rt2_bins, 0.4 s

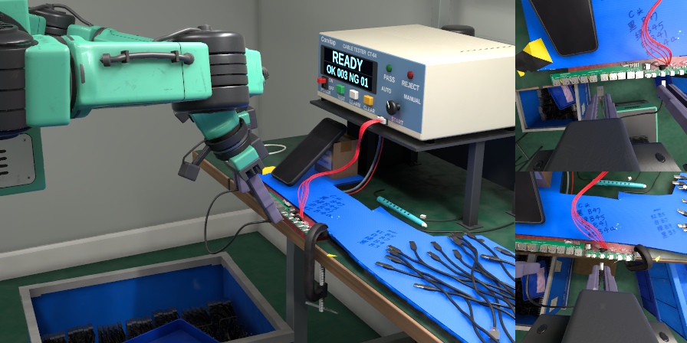R 517 115 13, 47 -1 -88, -3 -100 0, 8. L 518 242 24, 14 -1 -99, -4 -100 0, 11. Camera -1 -948 497, 40 86 -33, 91 -42 -1

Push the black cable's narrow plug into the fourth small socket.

0 130 128 128 128 128 128 255 128 128 128 128 128 128 255
